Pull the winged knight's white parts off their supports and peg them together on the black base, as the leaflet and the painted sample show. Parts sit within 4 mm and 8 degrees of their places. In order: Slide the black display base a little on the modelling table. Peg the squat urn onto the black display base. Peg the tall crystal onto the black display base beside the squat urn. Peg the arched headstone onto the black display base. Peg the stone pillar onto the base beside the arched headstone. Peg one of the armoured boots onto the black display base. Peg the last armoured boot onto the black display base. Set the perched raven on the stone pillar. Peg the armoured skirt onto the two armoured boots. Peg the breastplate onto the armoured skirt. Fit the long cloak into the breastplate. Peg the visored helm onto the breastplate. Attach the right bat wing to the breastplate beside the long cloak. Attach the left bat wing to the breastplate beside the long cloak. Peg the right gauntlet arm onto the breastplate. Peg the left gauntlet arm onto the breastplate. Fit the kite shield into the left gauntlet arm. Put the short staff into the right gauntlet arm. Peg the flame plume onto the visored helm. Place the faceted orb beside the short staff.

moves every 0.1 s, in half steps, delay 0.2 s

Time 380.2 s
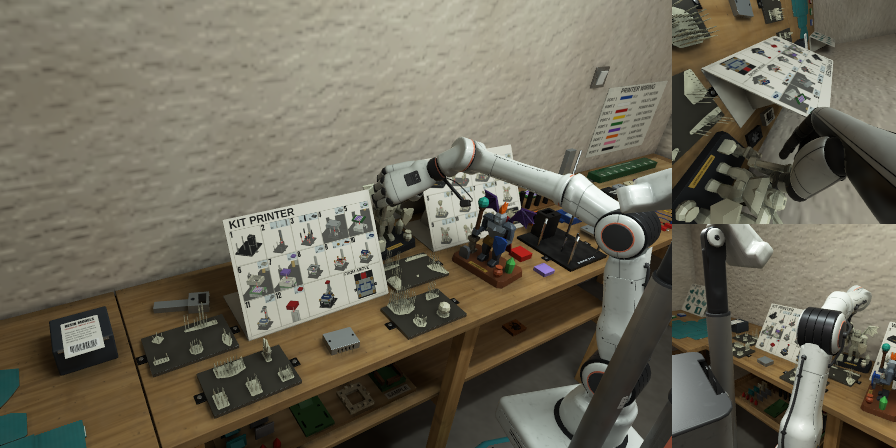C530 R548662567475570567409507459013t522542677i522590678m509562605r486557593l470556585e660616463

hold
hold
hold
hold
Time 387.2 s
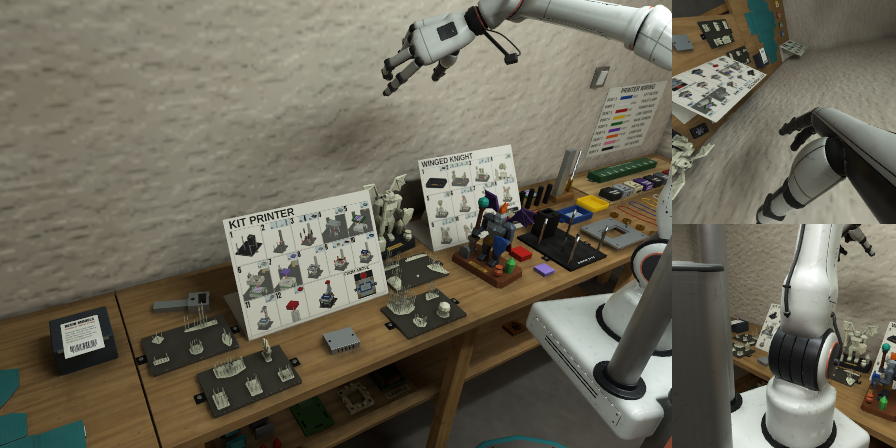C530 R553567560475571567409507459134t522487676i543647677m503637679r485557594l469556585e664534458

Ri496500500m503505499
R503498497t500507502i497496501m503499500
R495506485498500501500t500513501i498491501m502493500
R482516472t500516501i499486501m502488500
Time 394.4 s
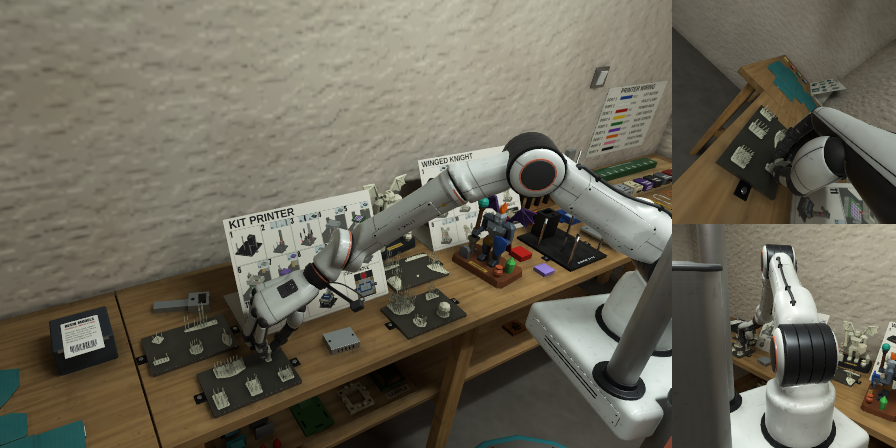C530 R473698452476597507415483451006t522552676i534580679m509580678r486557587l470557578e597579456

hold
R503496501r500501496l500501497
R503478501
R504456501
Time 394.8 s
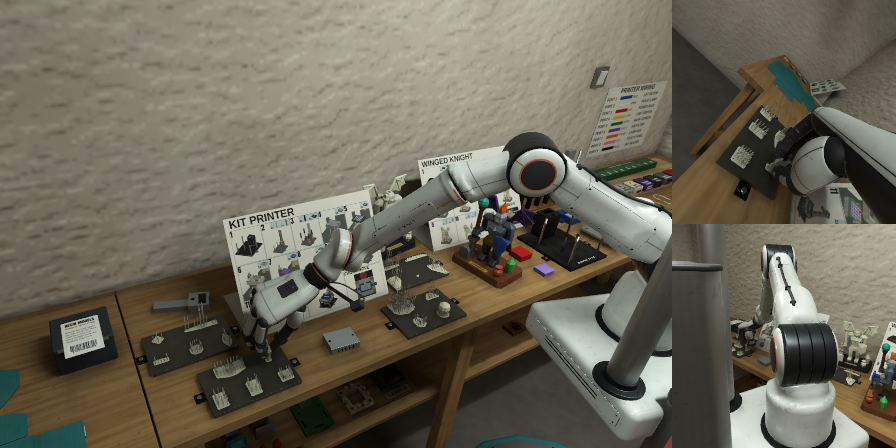C530 R473697452476597507415483451006t522553676i535580679m509580678r486558583l470558575e598579456

R504440499i497488495r499502498l500501498
R502446499
R502468499
hold
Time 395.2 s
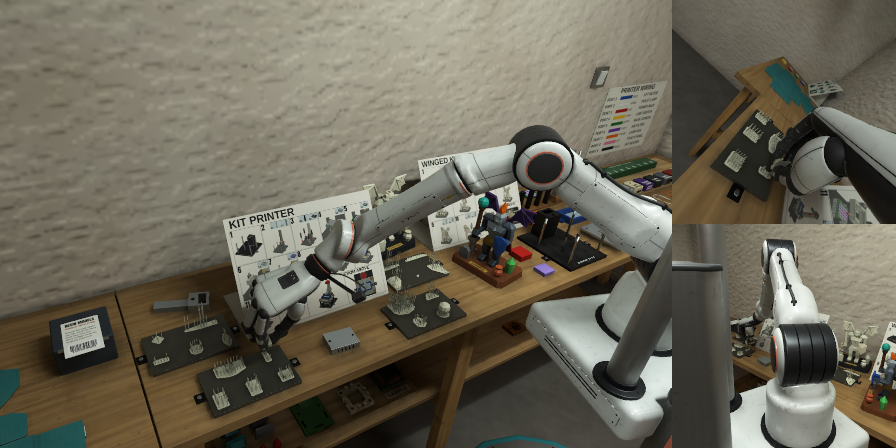C530 R473689452476597507415482451006t521552676i534579678m509580678r486559580l469559573e601574456

hold
R502498499
R504494501
R513478506
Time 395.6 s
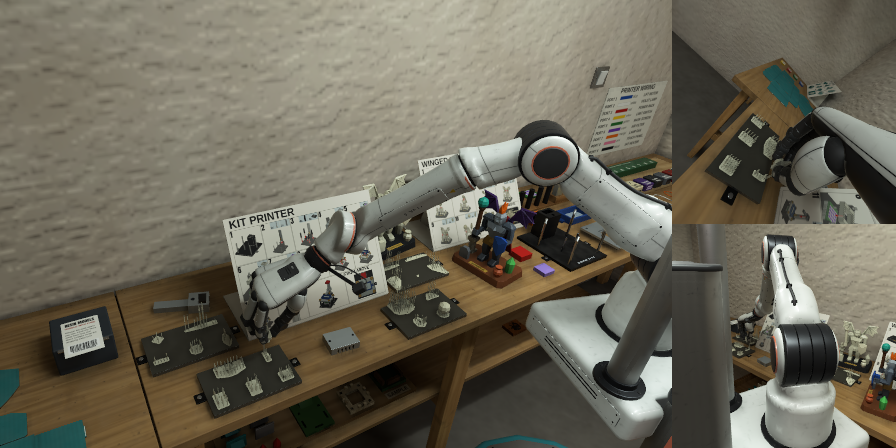C530 R473686452476597507415483451006t521552676i534579678m509580678r486560580l469559572e601573456

R527462516
R551456533
R573462547500498500500
R583470558
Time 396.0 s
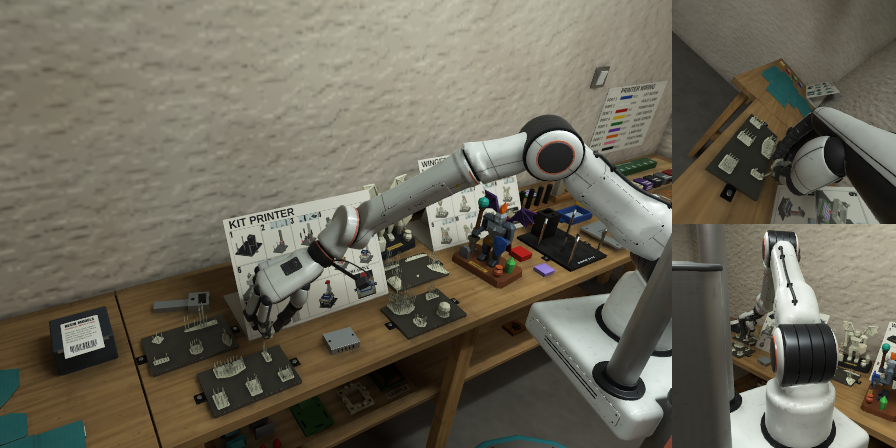C530 R479680456476597508415482451006t521552676i534579678m509580678r486560580l469559572e606566457

R588476561499498498500
R588478567
R583478571499498496500
R578478575
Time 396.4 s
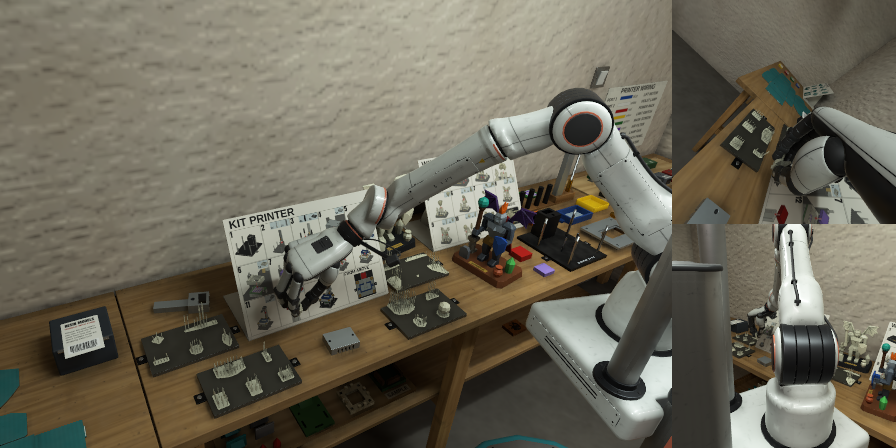C530 R496674469474596508415482450006t521552676i534579678m509580678r486560580l469559572e618555462

R573476579501498496500
R569474584501498497500
R566472588499498498500
R564474590499498496500
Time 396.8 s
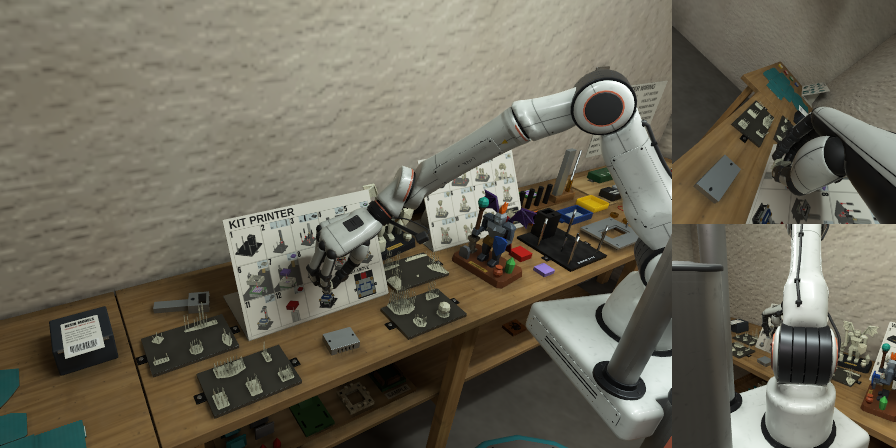C530 R510669484475597507416482449006t521552676i534579678m509580678r486560580l469559572e628549467

R558472590501498496500
R556472591501498497500
R557470593501498497500
R558470595499498498500
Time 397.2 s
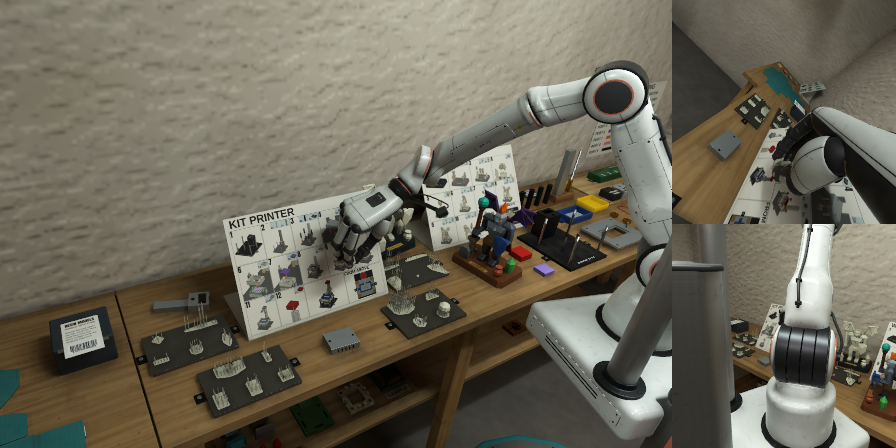C530 R524663505475597507417482448006t521552676i534579678m509580678r486560580l469559572e635547473

R557472593499498498500
R557472593501498497500
R555472593501498497500
R551472593
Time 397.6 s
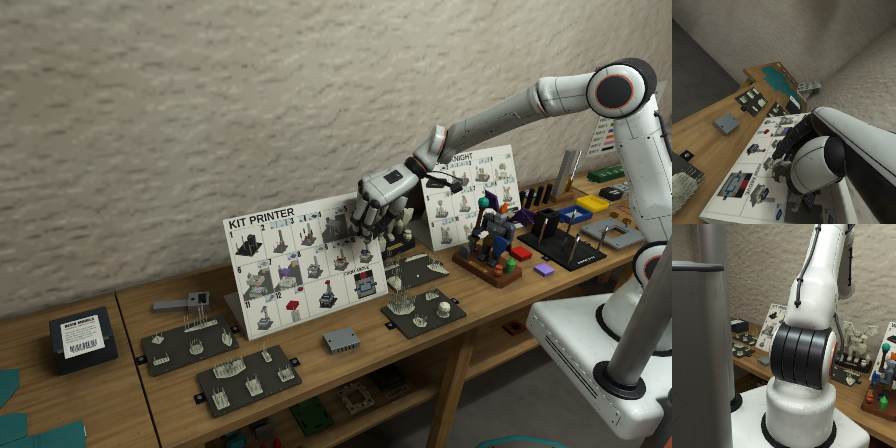C530 R537657525475597506418482446006t521552676i534579678m509580678r486560580l469559572e640547480

R548472598501498497500
R542472600t503521492r500502499
R536474600499498498500
R529476604
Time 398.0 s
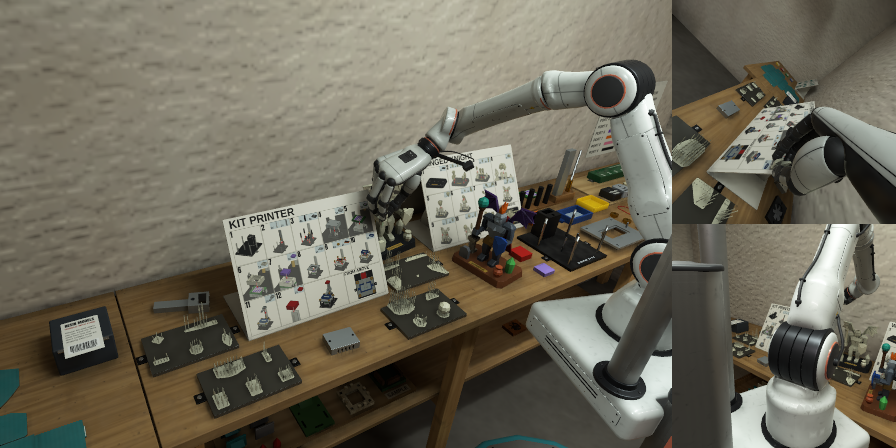C530 R546651546475597506418483445006t521552676i534579678m509580678r486560579l469559572e643551488

R522478607
R516482604502498499500
R512488604
R509502588
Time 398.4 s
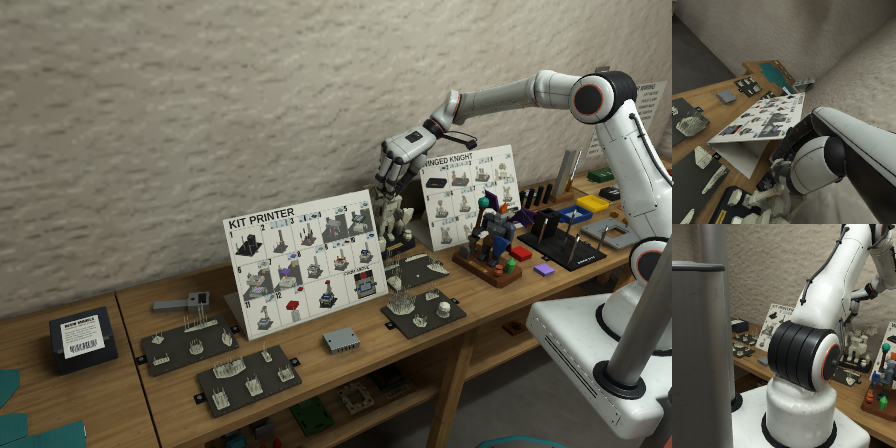C530 R551646568476597505419483444006t522552676i534579678m509580678r486561579l469559572e641562502

R507518570
R503526541
R502524518
R501512504
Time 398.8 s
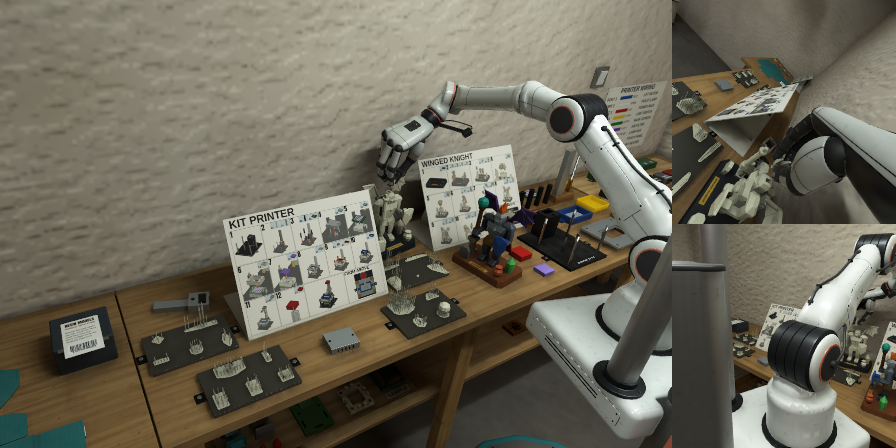C530 R552648583476597505419483443006t522552676i534579678m509580678r486561579l469559572e639577513

hold
hold
R503498497
hold
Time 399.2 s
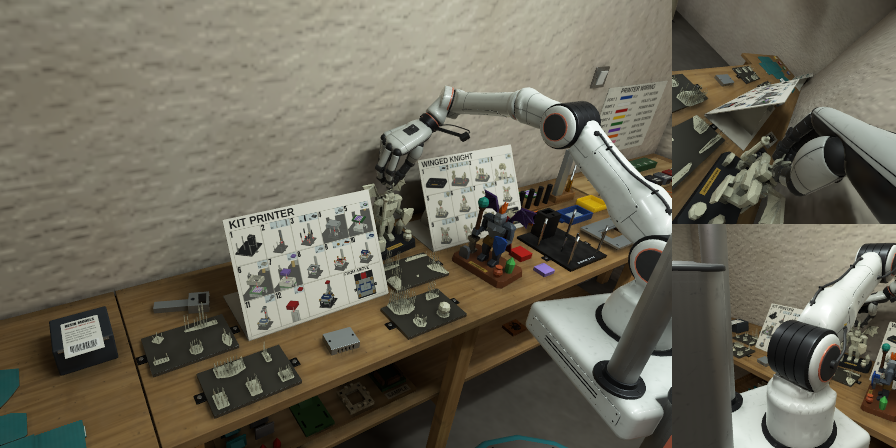C530 R552651585476597506419483443006t522552676i534579678m509580678r486561579l469559572e639577513

R501500497
R501502497
R503504497503500501500
R503504497
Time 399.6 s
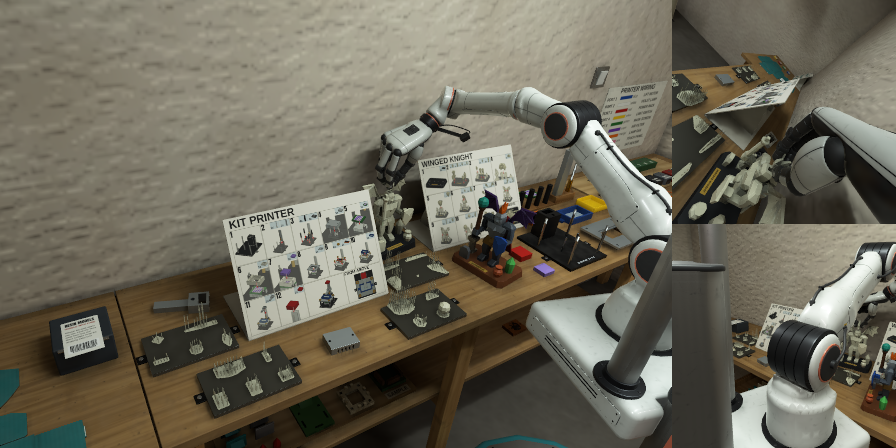C530 R552651584476597506419483444006t522552676i534579678m509580678r486561579l469559572e639577513

R502502499
hold
R502502499
R501500497
